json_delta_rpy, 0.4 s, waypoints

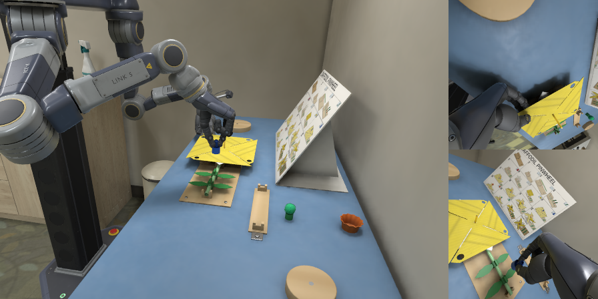R 493 -173 912, 0 0 -100, 90 44 0, 0, tips 15 35 124, 17 55 125, 6 44 67, -10 42 59, -21 40 54. L 418 102 826, 26 -96 -11, -3 -12 99, 6, tips 15 -37 125, 24 -58 126, 6 -57 126, -10 -43 56, -22 -42 51. Base. Camera 617 -838 1182, -14 91 -39, 99 17 3

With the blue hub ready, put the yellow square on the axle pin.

{"right": {"position": {"x": 0.0, "y": 0.8, "z": 0.2}, "thumb": {"thumb_x": 0.6, "thumb_y": 5.1, "thumb_z": -1.3}, "index": {"index_x": 0.5, "index_y": -4.9, "index_z": -1.9}, "middle": {"middle_x": -0.1, "middle_y": -0.1, "middle_z": 0.6}, "ring": {"ring_x": -0.1, "ring_y": 0.1, "ring_z": -0.1}, "little": {"little_x": 0.2, "little_y": 0.0, "little_z": -0.1}}, "left": {"position": {"x": 0.3, "y": 0.0, "z": 1.7}, "rotation": {"roll": 5.7, "pitch": 1.3, "yaw": 0.4}, "grip": 0.17, "thumb": {"thumb_x": 0.1, "thumb_y": 5.9, "thumb_z": 0.0}, "index": {"index_x": 0.1, "index_y": -4.7, "index_z": 0.0}, "middle": {"middle_x": 0.0, "middle_y": -5.7, "middle_z": 0.0}, "ring": {"ring_x": 0.1, "ring_y": 2.1, "ring_z": 7.0}, "little": {"little_x": 0.3, "little_y": 1.9, "little_z": 4.3}}, "base": {"forward": -0.5, "left": 0.5, "turn_left": 0.0}}
